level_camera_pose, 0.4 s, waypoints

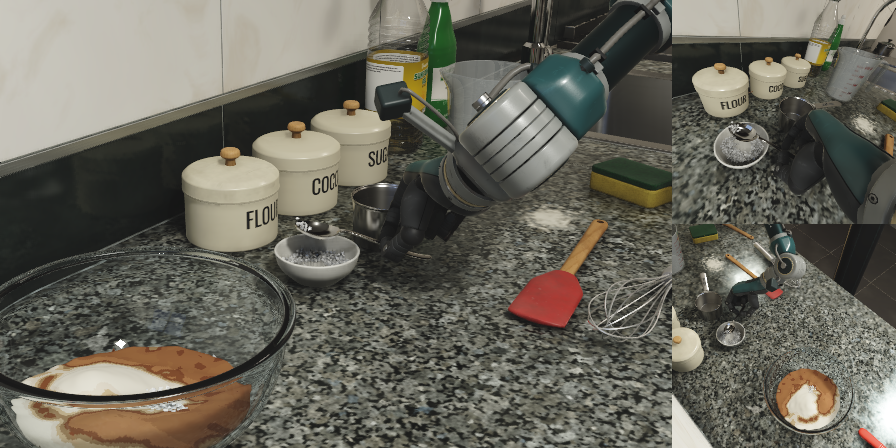R 56 361 804, -45 89 12, 7 -10 99, 0, tips 18 37 106, 19 53 108, 6 45 63, -10 43 56, -22 41 51. Camera 391, 1 38 92, 100 -2 0
R514590451455589512507490599000t500500500i500500500m500500500r500500500l500500500

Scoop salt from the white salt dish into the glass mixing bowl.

R514590451451586511506490599000t501504498i501495496
